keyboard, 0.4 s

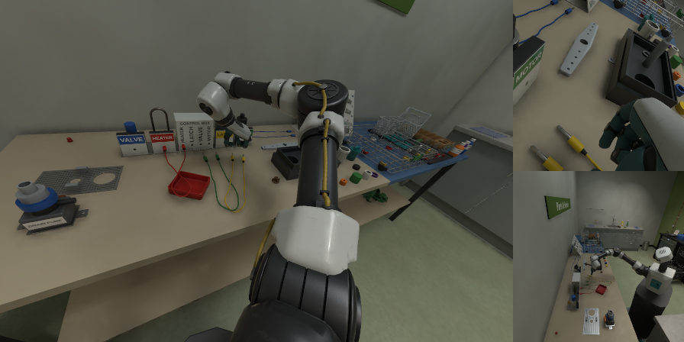R -20 361 600, -6 99 15, 94 0 35, 13, tips 17 28 106, 17 67 108, 7 44 74, -10 40 66, -22 39 59. Base. Head -67 34. Camera 448, 11 61 78, 99 -17 0

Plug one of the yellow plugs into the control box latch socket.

> a4 f39 w17 q4
